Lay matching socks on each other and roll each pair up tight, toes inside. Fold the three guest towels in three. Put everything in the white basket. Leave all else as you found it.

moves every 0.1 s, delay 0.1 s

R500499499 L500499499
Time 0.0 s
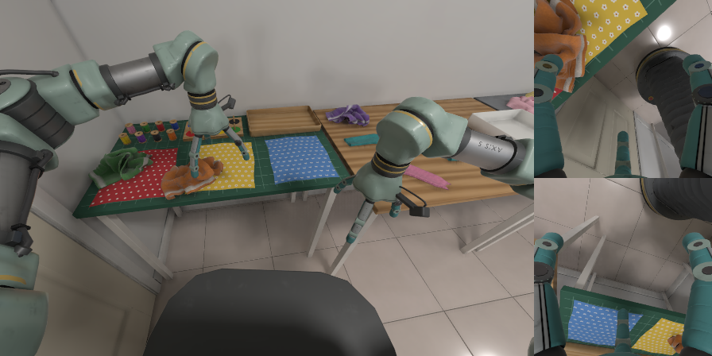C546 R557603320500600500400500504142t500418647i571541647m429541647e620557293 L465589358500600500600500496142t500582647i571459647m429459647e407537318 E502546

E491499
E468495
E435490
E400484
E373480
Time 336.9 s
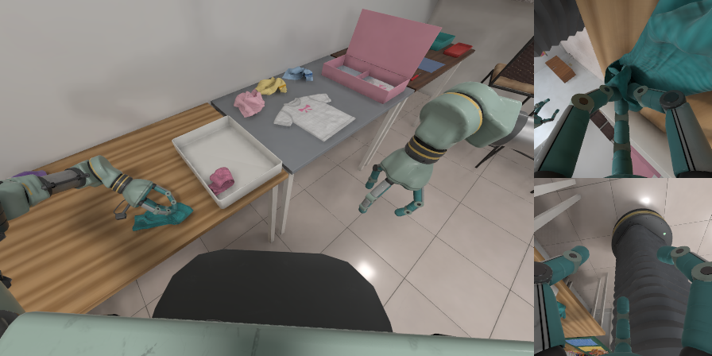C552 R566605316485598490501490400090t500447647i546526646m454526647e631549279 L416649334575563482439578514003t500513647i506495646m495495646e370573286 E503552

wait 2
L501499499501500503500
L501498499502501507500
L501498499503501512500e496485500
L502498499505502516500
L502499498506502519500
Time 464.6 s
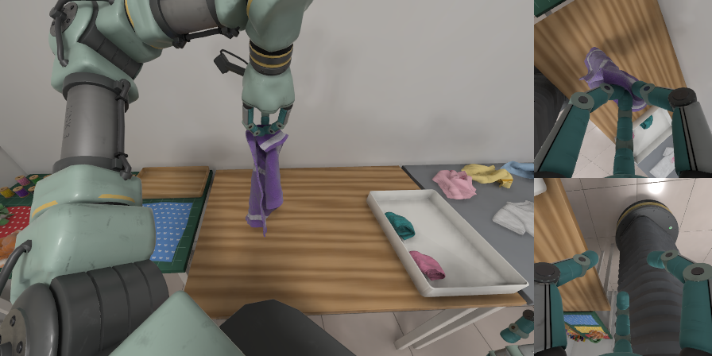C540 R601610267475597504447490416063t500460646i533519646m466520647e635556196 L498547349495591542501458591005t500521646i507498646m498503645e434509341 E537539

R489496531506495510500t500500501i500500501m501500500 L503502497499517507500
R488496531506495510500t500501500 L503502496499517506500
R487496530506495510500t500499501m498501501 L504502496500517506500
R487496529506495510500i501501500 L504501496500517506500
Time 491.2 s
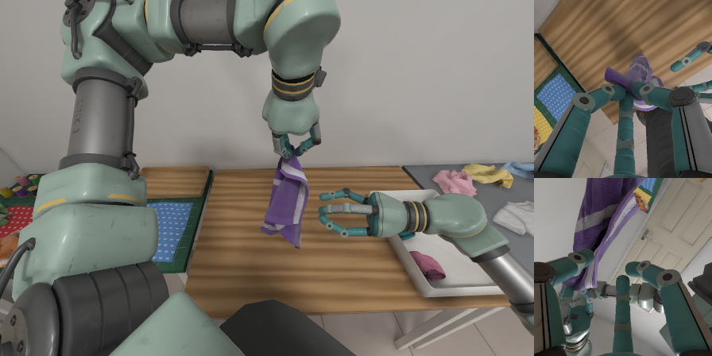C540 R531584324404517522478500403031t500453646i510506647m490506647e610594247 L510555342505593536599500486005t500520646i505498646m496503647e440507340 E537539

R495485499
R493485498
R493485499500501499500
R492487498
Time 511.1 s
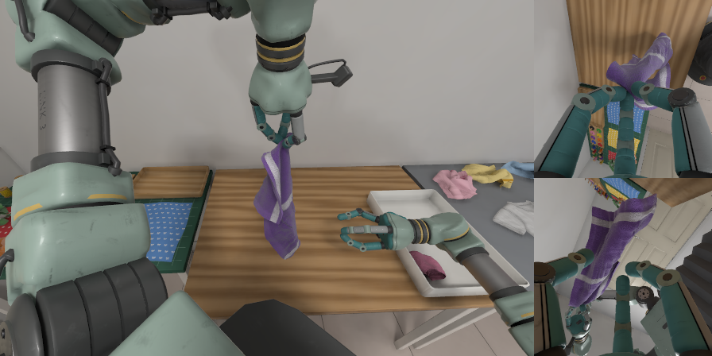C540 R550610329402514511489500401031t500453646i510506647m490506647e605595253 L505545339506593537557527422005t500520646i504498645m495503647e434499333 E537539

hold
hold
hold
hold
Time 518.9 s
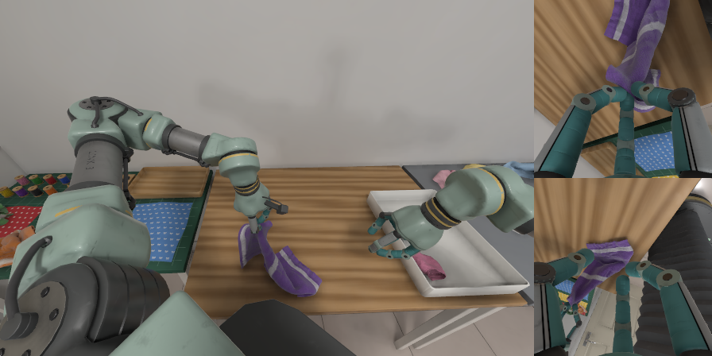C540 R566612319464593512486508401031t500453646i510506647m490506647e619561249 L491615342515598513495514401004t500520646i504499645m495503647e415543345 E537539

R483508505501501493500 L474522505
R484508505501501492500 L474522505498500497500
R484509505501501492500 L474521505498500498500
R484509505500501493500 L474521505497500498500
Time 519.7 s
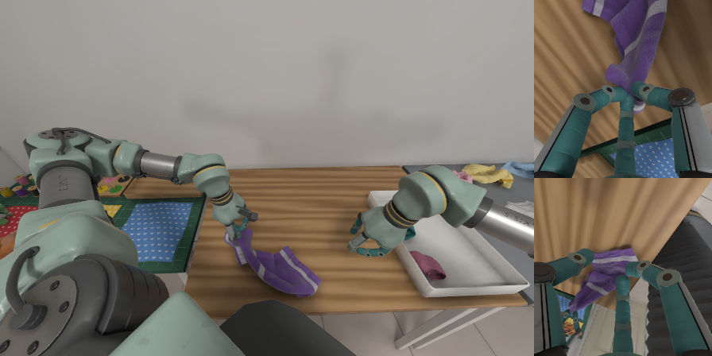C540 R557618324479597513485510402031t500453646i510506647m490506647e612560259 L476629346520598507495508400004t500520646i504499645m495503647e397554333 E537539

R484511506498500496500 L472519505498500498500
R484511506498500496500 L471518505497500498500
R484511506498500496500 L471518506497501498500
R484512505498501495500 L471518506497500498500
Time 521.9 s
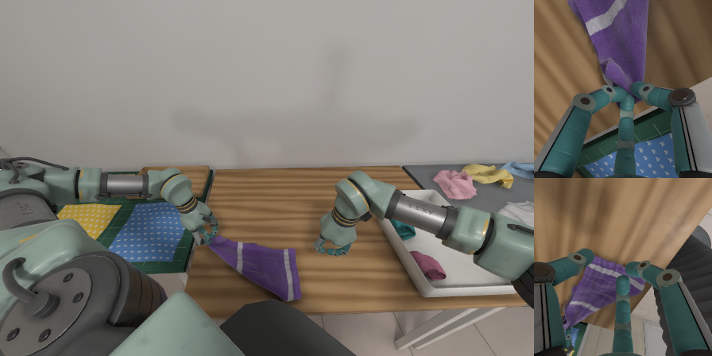C540 R541631331493600507487506401031t500453646i510506647m490506647e593563275 L450647352526597498494500400004t500520646i504499645m495503647e382560316 E537539

R475512501499496499500
R474514501499496499500
R475515501499496498500
R476517501499496498500
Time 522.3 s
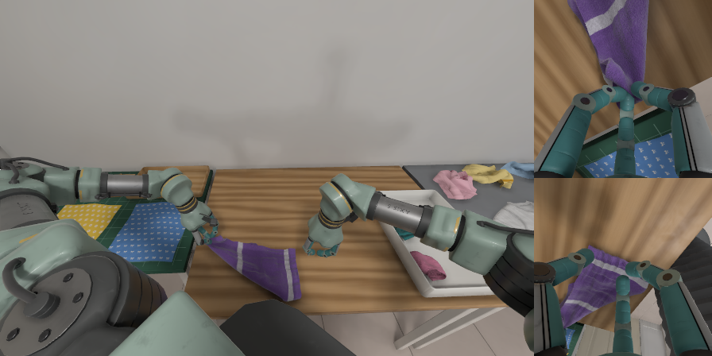C540 R534635331494600505491505401031t500453646i510506647m490506647e587565279 L450647352526597498494500400004t500520646i504499645m495503647e382560316 E537539

R477517501499495498500
R479518500499495498500
R480519500499495499500
R482519500499496499500
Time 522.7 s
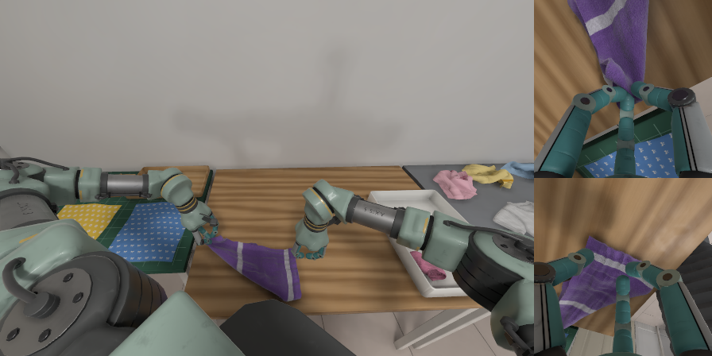C540 R527641332496600504496503400031t500453646i510506647m490506647e579568282 L450647352526597498494500400004t500520646i504499645m495503647e382560316 E537539

R484520500499496499500
R485522500499497498500
R486523500499497498500
R488523500499498498500
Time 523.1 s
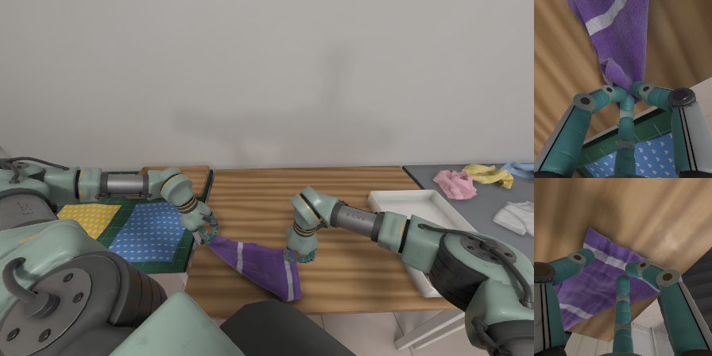C540 R521647332497600502500502400031t500453646i510506647m490506647e573572284 L450647352526597498494500400004t500520646i504499645m495503647e382560316 E537539

R490522499499498499500
R493519499499498499500
R495515498
R497509499
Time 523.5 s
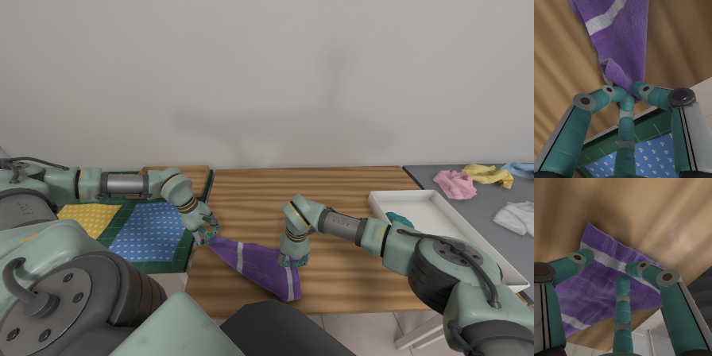C540 R518655333499600500503500400031t500453646i510506647m490506647e567576284 L450647352526597498494500400004t500520646i504499645m495503647e383560316 E537539

hold
hold
hold
R500499498
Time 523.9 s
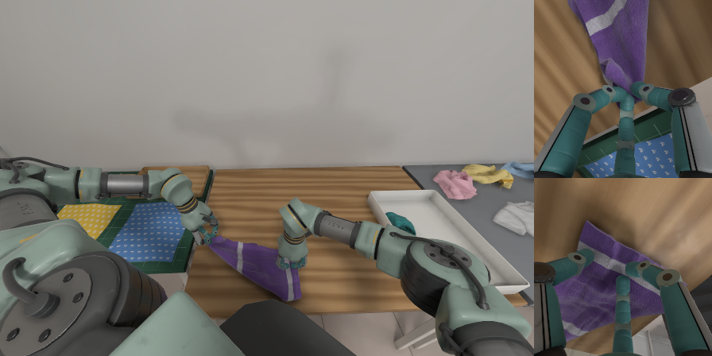C540 R517657333499600500503500400031t500453646i510506647m490506647e565578284 L450647352526597498494500400004t500520646i504499645m495503647e382560316 E537539

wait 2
R500500498
R500502498
R500504499
R500505499
R500504499
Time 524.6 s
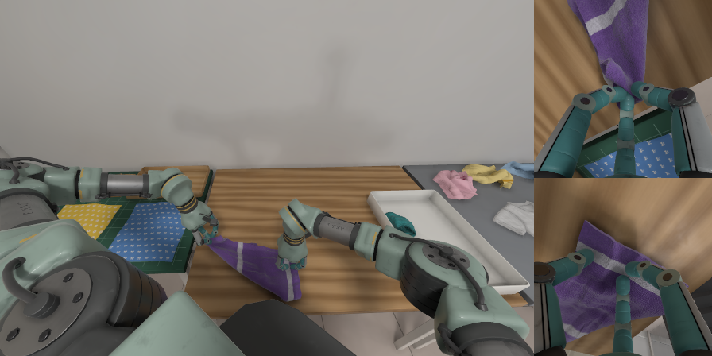C540 R517658333499600500503500400031t500453646i510506647m490506647e565579284 L450647352526597498494500400004t500520646i504499645m495503647e383560316 E537539

R500504498500499499500
R501504498
R501505498
R501505498
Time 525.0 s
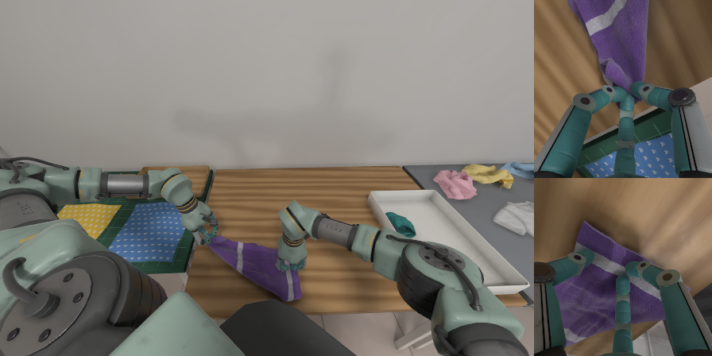C540 R517660333500600500504500400031t500453646i510506647m490506647e564580284 L450647352526597498494500400004t500520646i504499645m495503647e382560316 E537539

R500504498
R500503498
R500498499
hold
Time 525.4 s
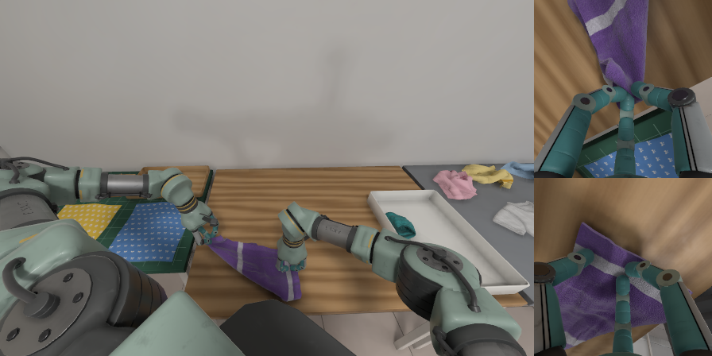C540 R517661333500600500504500400031t500453646i510506646m490505646e564580284 L450647352526597498494500400004t500520646i504499645m495503647e383560316 E537539

R500498499
hold
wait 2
Rt500505500i496497500m504498500
R500500498
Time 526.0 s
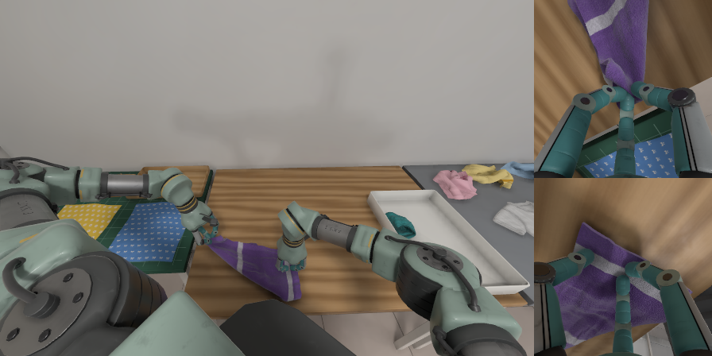C540 R517661333500600500504500400031t500453646i510506647m490506646e564580284 L450647352526597498494500400004t500520646i504499645m495503647e383560316 E537539

R500501498i496497500
Rt500505500i495497500m504498500
Rt500505500i495497500m505498500
Ri494497499m505497500
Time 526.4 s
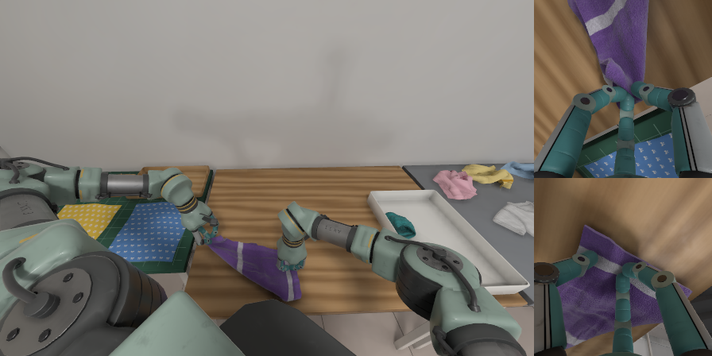C540 R517661333500600500504500400022t500459647i507503648m493504647e564580284 L450647352526597498494500400004t500520646i504499645m495503647e383560316 E537539

Rt500505500i498500499m506497499
R501502499t500505500m506497499
Rt500505500
R501501499t500505500
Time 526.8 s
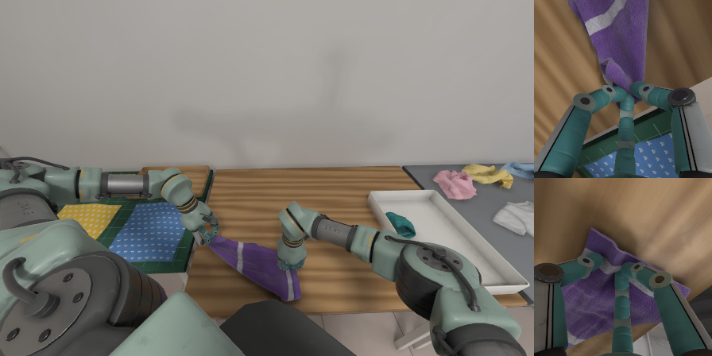C540 R517661333500600500504500400016t500465647i506502648m495501648e564580284 L450647352526597498494500400004t500520646i504499645m495503647e383560316 E537539

Rt500505500
Rt500505500
Rt500505500
Rt500505500
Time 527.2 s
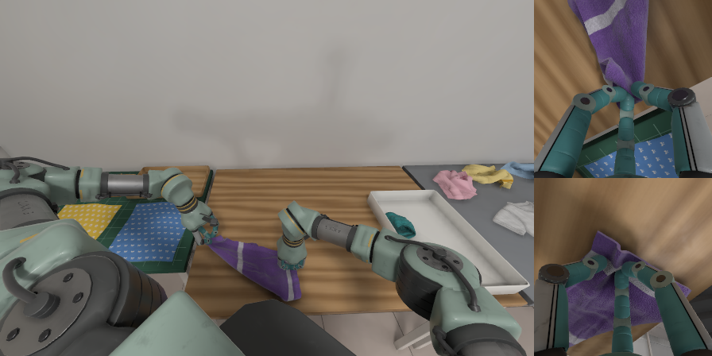C540 R517661333500600500504500400012t500470647i508503648m496501648e564580284 L450647352526597498494500400004t500520646i504499645m495503647e383560316 E537539

R501502498t500505500
Rt500505500
R501501498t500505500
Rt500505500
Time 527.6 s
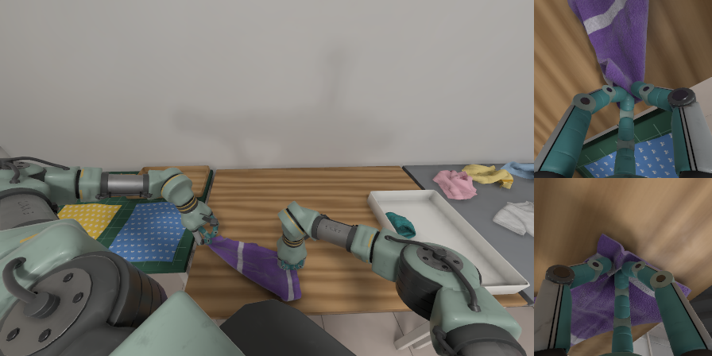C540 R517661333500600500504500400008t500476647i508502648m496500648e564580284 L450647352526597498494500400004t500520646i504499645m495503647e383560316 E537539

Rt500505500
R501502499t500506500
Rt500506500
Rt500507499
R501501498t500505499
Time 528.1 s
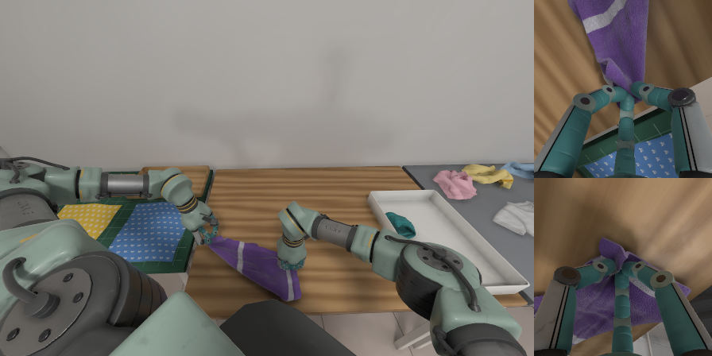C540 R517661333500600500504500400005t500481648i508503648m496501649e564580284 L450647352526597498494500400004t500520646i504499645m495503647e383560316 E537539

Rt500509496i488494493m513494492
Rt500515493i480490487m521489486
R501502498t500519490i475487482m526486480
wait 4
R503498498 L502495498
R504494498500500501500 L504491497499500500500
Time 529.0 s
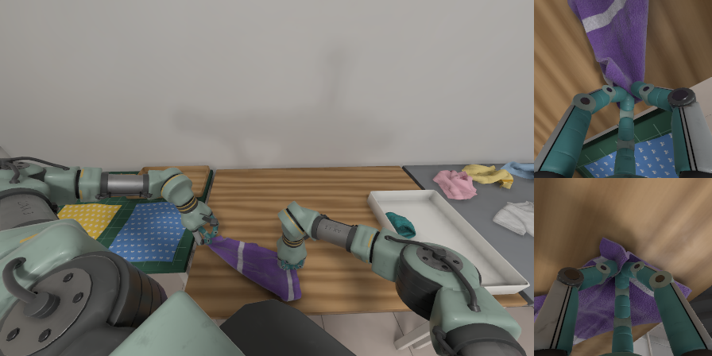C540 R517661333500600500504500400002t500484647i506501647m496501648e564580284 L450647352526597498494500400004t500520646i504499645m495503647e383560316 E537539

R506488498 L507485495
R507482499500501502500 L510481493498499501500
R508476499 L512478492498499501500
R508473499501501502500 L513476491497498501500
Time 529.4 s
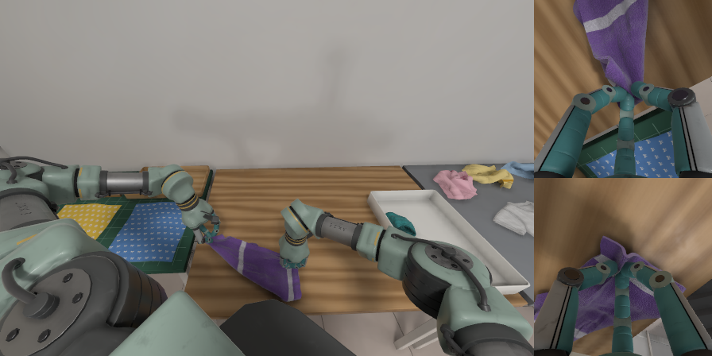C540 R518658333499600500504500400002t500484647i507501647m497501648e566579284 L452643351525597497495498400004t500520646i504499645m495503647e382560316 E537539

R509472498501500502500 L513475491497499500500
R510472499501500502500 L513475490496499500500
R511473498501500502500 L514475490497499500500
R511472499500500502500 L514475489496499501500
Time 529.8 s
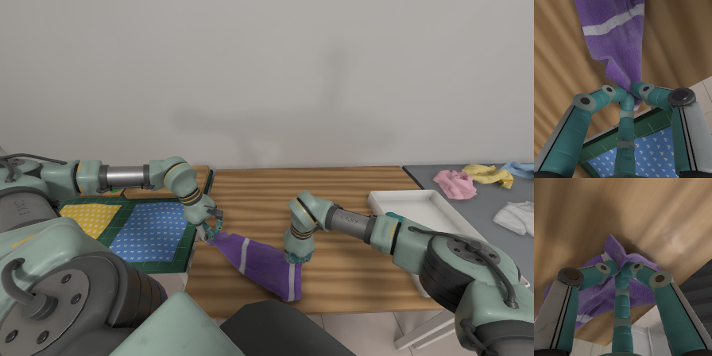C540 R521650333497600501503501400002t500484647i507501647m497501648e571574284 L456636348525597494496495400004t500520646i504499645m495503647e383559316 E537539

R511473498500500502500 L513476489496499502500
R512473498500500502500 L513477488496499502500
R513473498500500502500 L512478488496499502500
R513473497500500503500 L513478487496499502500
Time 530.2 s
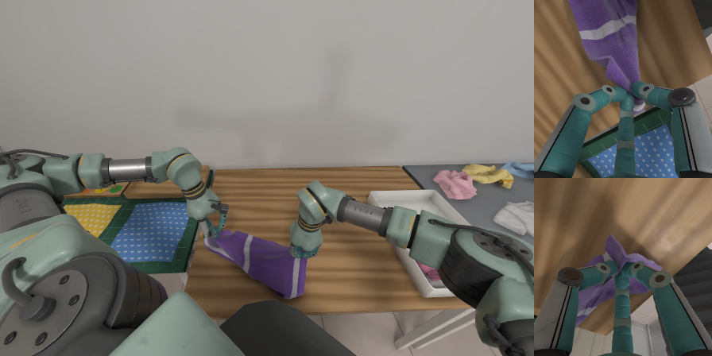C540 R524642333495600501503501400002t500484647i507501647m497501648e576568283 L460629345524597491498491400004t500520646i504499645m495503647e384558319 E537539

R513473496 L512478487496499502500
R513473495499500502500 L512479487496499502500
R514473495499500502500 L512479486496500502500
R514473494499500502500 L512479486495500502500
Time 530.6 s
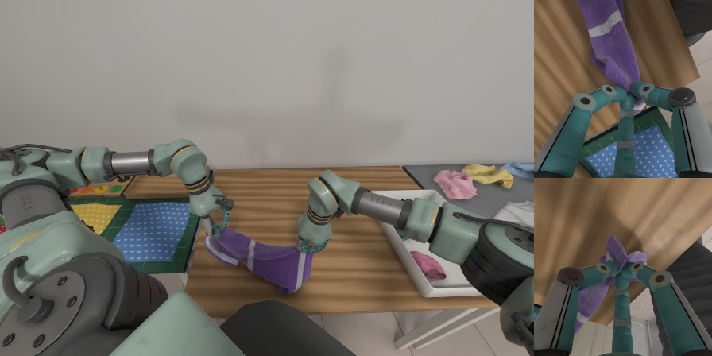C540 R528634332492600501503501400002t500484647i507501647m497501648e581563282 L463622341522597487499487401004t500520646i504499645m495503647e386557321 E537539

R515473494500500502500 L512480486495500503500
R515474493500500502500 L512480486495499503500
R516474493499500502500 L512481485496499503500
R516474492499500503500 L512480485496499502500
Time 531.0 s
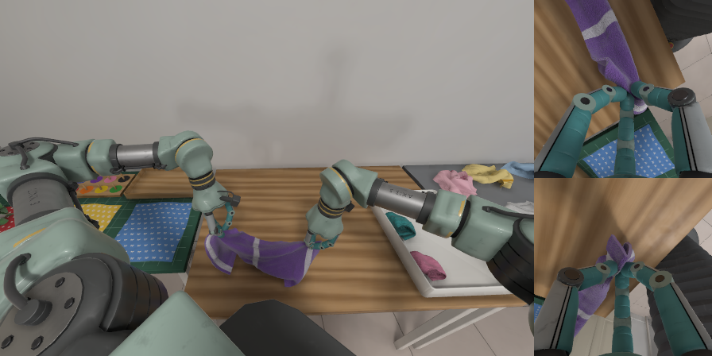C540 R533626331490600500503501400002t500484647i507501647m497501648e586558280 L467617337519597482500482402004t500520646i504499645m495503647e389556325 E537539

R516474492 L512481485496500502500
R516474492500500502500 L512481485496500502500
R516475492499500502500 L512482485496500502500
R516475493 L513482485495499502500
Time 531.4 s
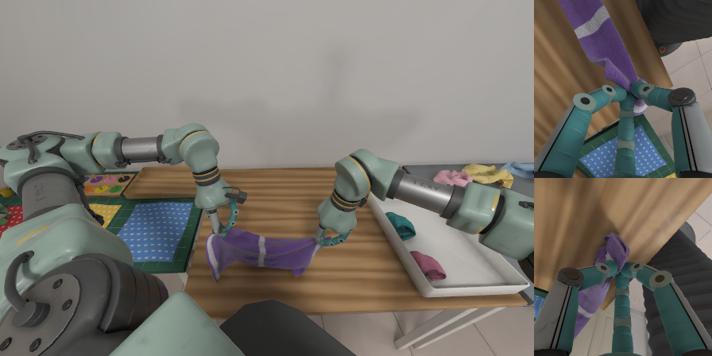C540 R537618329488599500503500400002t500484647i507501647m497501648e591554277 L471611333517596478501478402004t500520646i504499645m495503647e392554328 E537539

R516475493500500502500 L514482485495500503500
R516475493500500502500 L515482485495500503500
R517476492500500502500 L515483485495501503500e520488516
R517476492 L515483484494501503500e521487516
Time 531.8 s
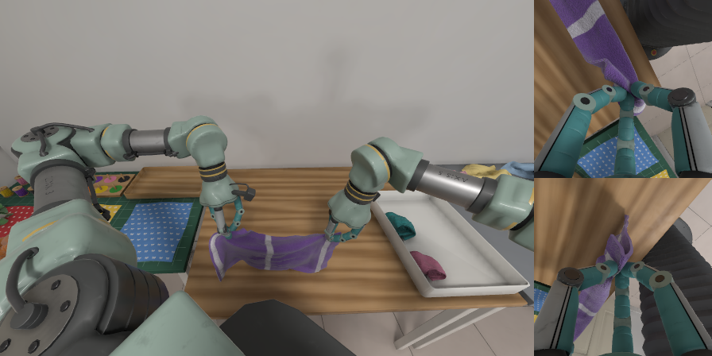C540 R542611327486599499503500400002t500484647i507501647m497501648e596549274 L475606329514595473502473404004t500520646i504499645m495504647e397552332 E537539

R517476492500500502500 L515484484494501503500
R517476492 L516484485495501503500
R516478491 L515485485495501503500
R515480492500500501500 L515486486496501503500
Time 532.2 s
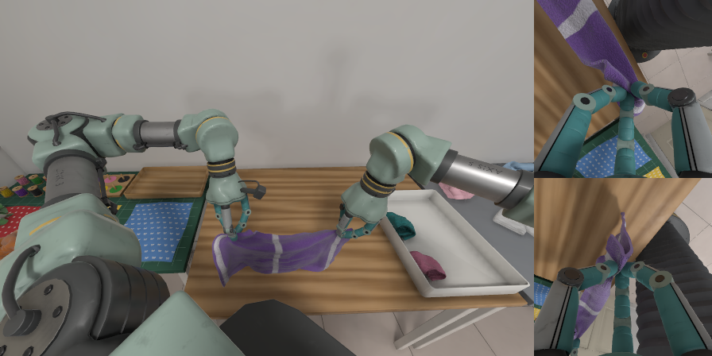C540 R547604325484599499503500400002t500484647i507501647m497501648e600545270 L479601324511594468502468405004t500520646i504499645m495504647e402548337 E537539

R513483493 L512488488496500502500
R510486494500500501500 L510490490497500502500
R507490495
hold
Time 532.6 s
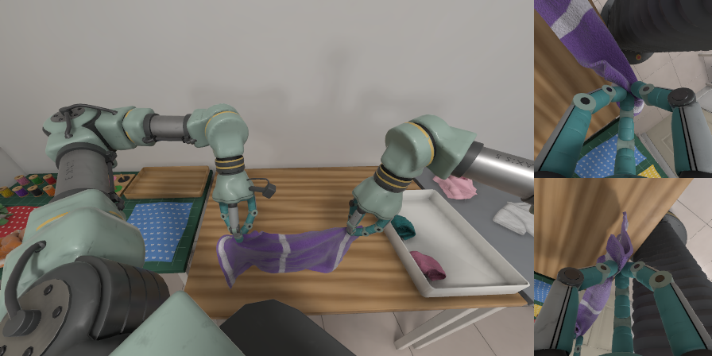C540 R551599323483599499503500400002t500484647i507501647m497501648e603542267 L483598321508593464502464407004t500520646i504499645m495504647e407545340 E537539

hold
hold
hold
hold
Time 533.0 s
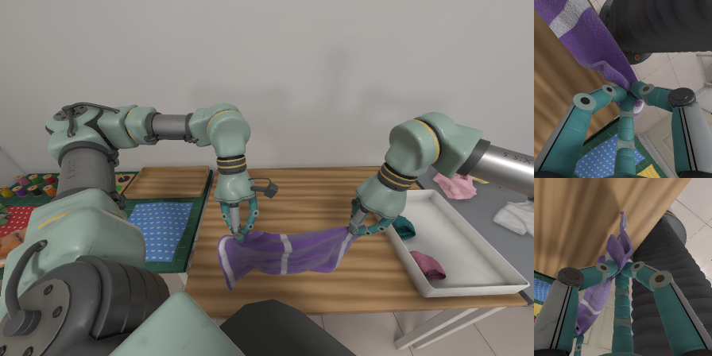C540 R552598323483599499503500400002t500484647i507501647m497501648e603541266 L483598321508593464502463407004t500520646i504499645m495504647e408545341 E537539

hold
hold
hold
hold
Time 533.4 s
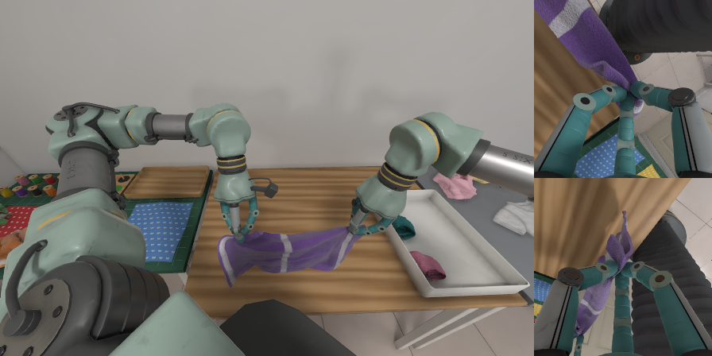C540 R552598323483599499503500400002t500484647i507501647m497501648e603541266 L483598321508593464502463407004t500520646i504499645m495504647e409545341 E537539

hold
hold
hold
hold
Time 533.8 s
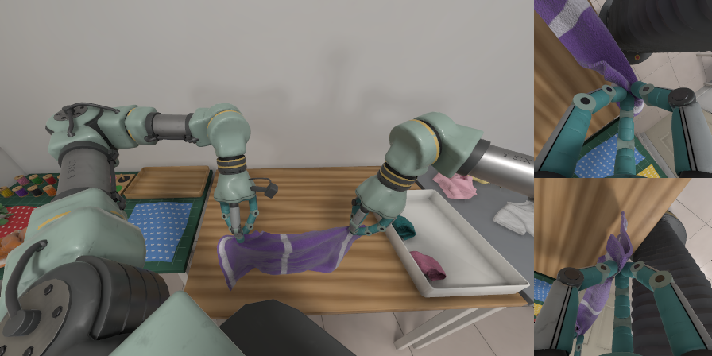C540 R552598323483599499503500400002t500484647i507501647m497501648e603541266 L483598321508593464502463407004t500520646i504499645m495504647e409545341 E537539

hold
hold
hold
hold
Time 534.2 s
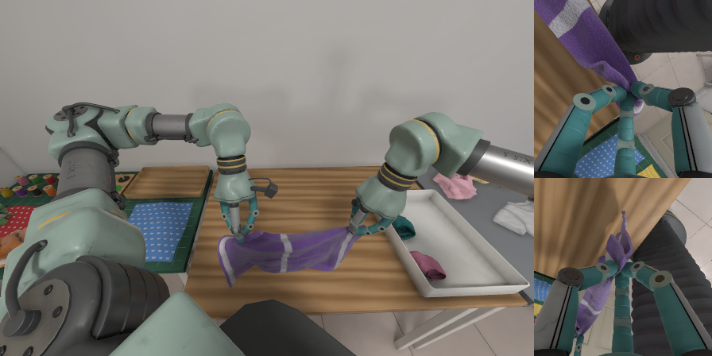C540 R552598323483599499503500400002t500484647i507501647m497501648e603541266 L483598321508593464502463407004t500520646i504499645m495504647e409545341 E537539

hold
hold
hold
hold
hold
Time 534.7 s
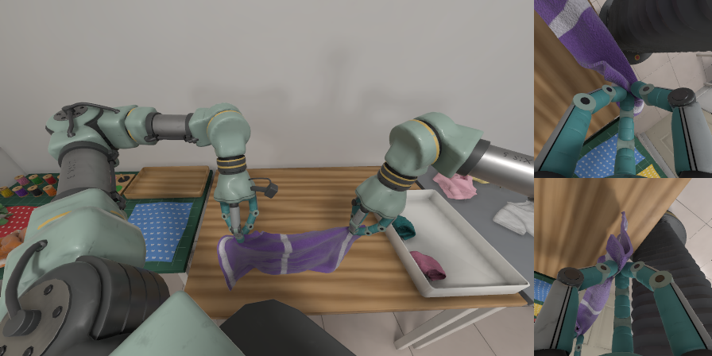C540 R552598323483599499503500400002t500484647i507501647m497501648e603541266 L483598321508593464502463407004t500520646i504499645m495504647e409545341 E537539

hold
hold
hold
hold
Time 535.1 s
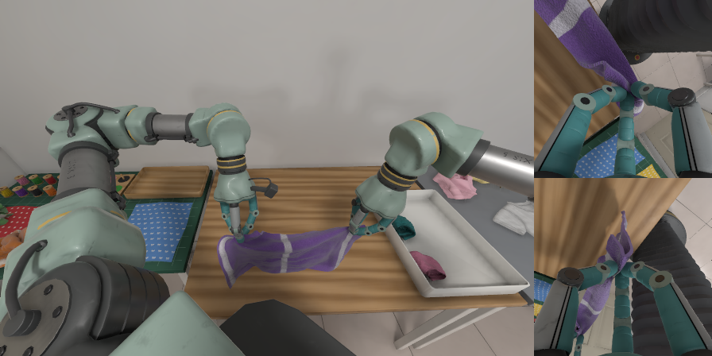C540 R552598323483599499503500400002t500484647i507501647m497501648e603541266 L483598321508593464502463407004t500520646i504499645m495504647e409545341 E537539

hold
R500502497 L501502497
R500506496 L500506495
R501511495 L500512494
R502515495 L499516493
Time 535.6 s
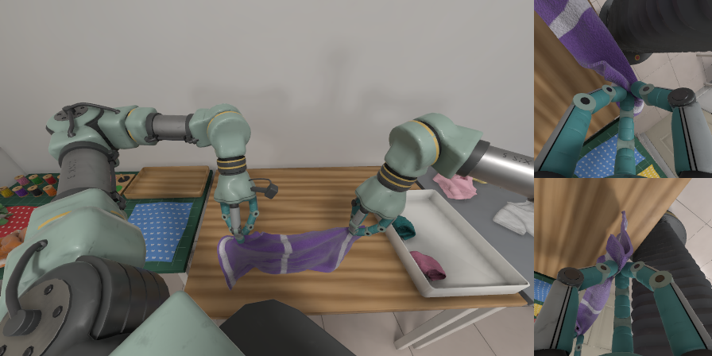C540 R552599323483599499503500400002t500484647i507501647m497501648e604542266 L483598320508593464502463407004t500520646i504499645m495504647e409545341 E537539

R502518495e503517500 L499519494
R501521495 L499521495
R501522496501499501500 L499523496
R501522498 L499523498
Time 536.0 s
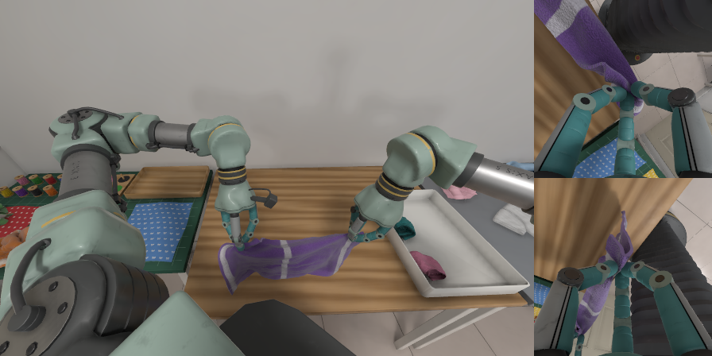C540 R552604322483598499503499400002t500484647i507501647m497501648e605546266 L483604319507593464502463407004t500520646i504499645m495504647e408547341 E537539

R501522500 L499522499501500499500
R500521502502500500500 L499522502502500499500
R500521506503500500500 L500521505504500498500
R500521509 L499521509504500499500
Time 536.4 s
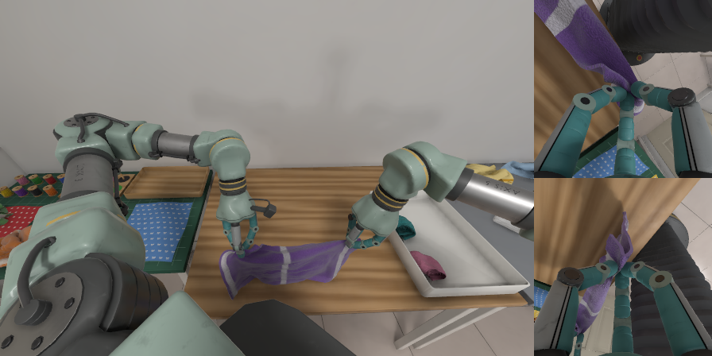C540 R552612322482598500504500400002t500484647i506501647m497501648e605551266 L483611319508593464502464407004t500520646i504499645m495504647e408550341 E537539

R500521512503500500500 L499520512505499499500
R500520515503500500500 L499520515505499499500
R499519516504501500500 L500519516505499498500e501503500
R499519516504501501500 L499518517505500498500e501503500
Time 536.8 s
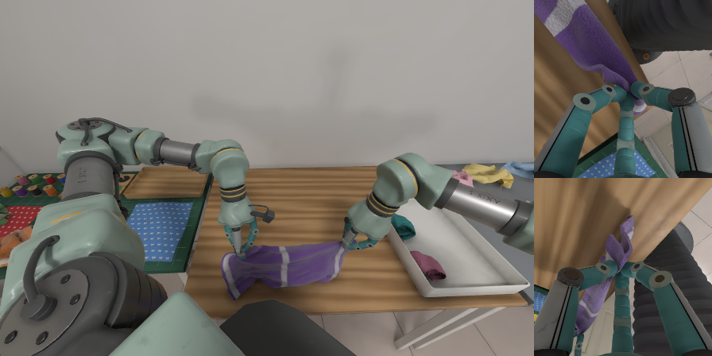C540 R552618326482598503504503400002t500484647i506501647m497501648e604555267 L482618323509594468502468405004t500520646i504499645m495504647e407552341 E537539

R499519516504501500500 L499518516506500499500e501501501
R500519515504500500500 L499518515506500499500
R499518515505500499500 L499518515507499499500
R499517515505500499500 L500517515508499499500
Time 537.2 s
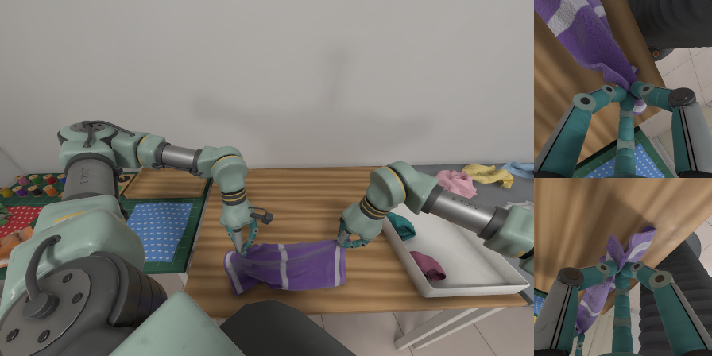C540 R552625331482598506503507400002t500484647i506501647m497501648e602560269 L482625328511596474502473404004t500520646i504499645m495503647e407553341 E537539

R499517516506501499500 L499517515508499499500
R499516516506501499500 L499516516508500500500
R499516517506501500500 L500516517508500500500
R499516517505500499500 L500515517508500500500
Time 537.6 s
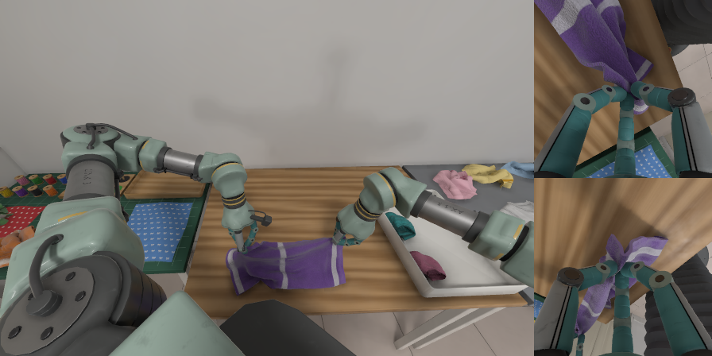C540 R552631337483598512503512401002t500484647i506501647m496500648e599564270 L482631334512597481503481402004t500520646i504499645m495503647e407555341 E537539

R500516518505500499500 L500515517508499499500
R500515517505500499500 L499515518508499499500
R499514518506501499500 L498514518508499499500
R499513518506501499500 L499514518508499499500
